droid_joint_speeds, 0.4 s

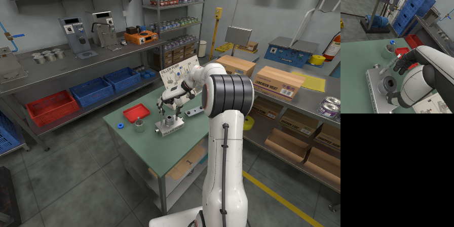R joints 14 32 84 22 75 -120, 687 -11 132, 0 2 -100, 42 91 2, 68, tips 21 22 177, 34 111 178, 9 111 178, -14 57 94, -30 56 84. Torso joints 520. Base. Head -13 42. Camera 24 138 743, 72 -16 -67, -22 -98 0

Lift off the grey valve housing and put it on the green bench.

[-0.01, 0.03, 0.03, 0.04, -0.05, -0.02, 0.50, 0.000, 0.000, 0.000, 0.000, 0.000, 0.000, 0.000, 0.000, 0.000, 0.000, 0.000, 0.000, 0.000, 0.000, 0.000, 0.000, 0.000, 0.000, 0.000, 0.00, 0.00]
